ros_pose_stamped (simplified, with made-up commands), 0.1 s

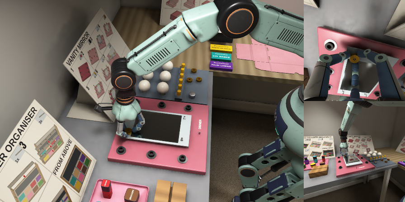R 601 159 54, 0 -1 -100, -26 -96 1, 26, tips 0 -21 145, 19 7 145, -17 13 146. Base. Camera 407 822 841, 12 -72 -68, -99 -17 1
pose: {position: {x: 0.6008, y: 0.1587, z: 0.0537}, orientation: {x: 0.991, y: -0.132, z: -0.001, w: 0.003}}
gripper: {position: 0.0257}
thumb: {thumb_x: 0.0000, thumb_y: -0.0206, thumb_z: 0.1454}
index: {index_x: 0.0192, index_y: 0.0066, index_z: 0.1454}
middle: {middle_x: -0.0170, middle_y: 0.0134, middle_z: 0.1456}
base: {forward: 0.0000, left: 0.0000, turn_left: 0.000}

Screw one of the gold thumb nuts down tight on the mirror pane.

pose: {position: {x: 0.6008, y: 0.1588, z: 0.0536}, orientation: {x: 0.991, y: -0.133, z: -0.001, w: 0.003}}
gripper: {position: 0.0285}
thumb: {thumb_x: 0.0000, thumb_y: -0.0211, thumb_z: 0.1454}
index: {index_x: 0.0194, index_y: 0.0072, index_z: 0.1453}
middle: {middle_x: -0.0197, middle_y: 0.0144, middle_z: 0.1456}
